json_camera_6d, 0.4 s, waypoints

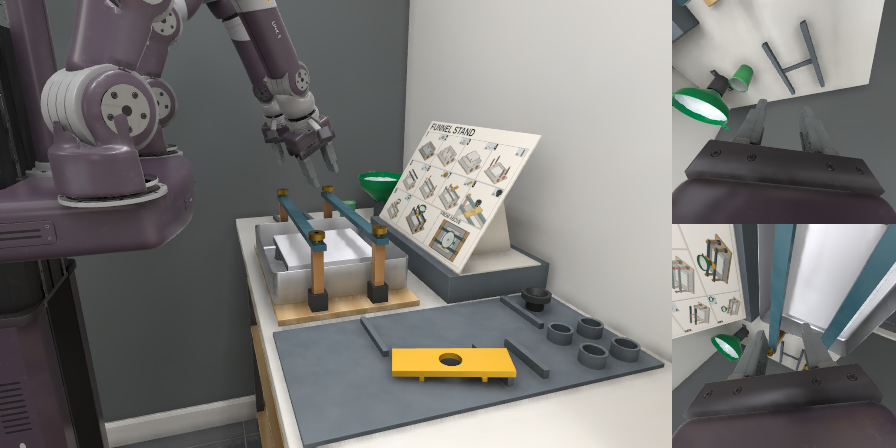R -30 -111 956, 27 72 64, -71 60 -37, 48. L -130 -185 1247, 20 74 64, -95 -1 31, 47. Base. Camera 406, -1 -96 -30
{"right": {"position": [-0.030, -0.111, 0.956], "rotation": [0.650, 0.353, -0.674, -0.711, 0.596, -0.373], "gripper": 0.048}, "left": {"position": [-0.130, -0.185, 1.247], "rotation": [-0.234, 0.673, -0.702, -0.952, -0.012, 0.305], "gripper": 0.047}, "base": [0.000, 0.000, 0.000]}

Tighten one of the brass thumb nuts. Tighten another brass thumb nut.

{"right": {"position": [-0.032, -0.061, 0.851], "rotation": [0.970, -0.040, -0.241, -0.195, 0.467, -0.863], "gripper": 0.048}, "left": {"position": [-0.132, -0.166, 1.192], "rotation": [0.523, 0.409, -0.748, -0.844, 0.369, -0.389], "gripper": 0.047}, "base": [0.000, 0.001, 0.000]}
